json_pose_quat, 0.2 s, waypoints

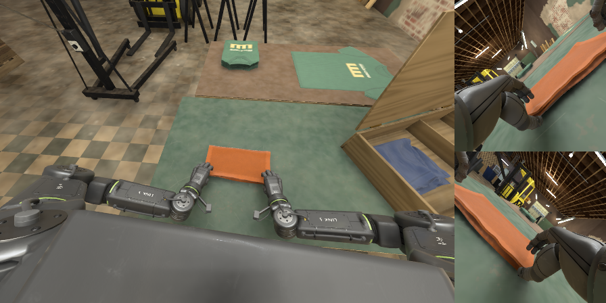R 367 -110 40, 47 8 -88, 87 15 48, 36, tips 13 15 104, 17 64 105, 3 64 106, -11 64 102, -23 66 92. L 367 123 40, 47 -8 -88, -87 15 -47, 36, tips 12 -15 104, 17 -64 105, 3 -64 105, -11 -65 102, -23 -66 92. Base. Head 8 58. Camera 121 10 638, 52 7 -85, 14 -99 0
{"right": {"position": [0.367, -0.110, 0.040], "rotation": [0.157, 0.625, 0.741, 0.188], "gripper": 0.036, "thumb": [0.013, 0.015, 0.104], "index": [0.017, 0.064, 0.105], "middle": [0.003, 0.064, 0.106], "ring": [-0.011, 0.064, 0.102], "little": [-0.023, 0.066, 0.092]}, "left": {"position": [0.367, 0.123, 0.040], "rotation": [0.157, -0.623, 0.743, -0.187], "gripper": 0.036, "thumb": [0.012, -0.015, 0.104], "index": [0.017, -0.064, 0.105], "middle": [0.003, -0.064, 0.105], "ring": [-0.011, -0.065, 0.102], "little": [-0.023, -0.066, 0.092]}, "base": [0.000, 0.000, 0.000], "head": [0.139, 1.011]}

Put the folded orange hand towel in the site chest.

{"right": {"position": [0.357, -0.110, 0.047], "rotation": [0.123, 0.633, 0.751, 0.144], "gripper": 0.037, "thumb": [0.013, 0.015, 0.105], "little": [-0.023, 0.067, 0.091]}, "left": {"position": [0.357, 0.123, 0.047], "rotation": [0.119, -0.631, 0.753, -0.143], "ring": [-0.010, -0.064, 0.102]}}
